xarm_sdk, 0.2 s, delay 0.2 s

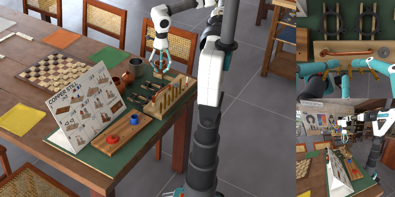R 318 -367 236, -1 0 -100, -74 -68 0, 26, tips 0 -19 200, 17 10 199, -17 10 199. Base. Camera -121 1396 1496, 22 -75 -63, -96 -28 0
arm.set_servo_cartesian([318.4, -366.5, 235.6, 179.9, 0.4, -47.4])
arm.set_gripper_position(126)
arm.move_thumb(0.0, -19.3, 199.6)
arm.move_index(16.8, 9.7, 199.3)
arm.move_middle(-16.7, 10.0, 199.2)
base.move(0.0, 0.0, 0.0)

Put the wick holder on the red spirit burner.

arm.set_servo_cartesian([243.3, -451.5, 230.6, 179.6, 0.4, -47.4])
arm.set_gripper_position(128)
arm.move_thumb(0.0, -18.4, 198.8)
arm.move_index(17.1, 9.8, 199.4)
arm.move_middle(-16.9, 9.5, 199.3)
base.move(0.0, 0.1, 0.0)
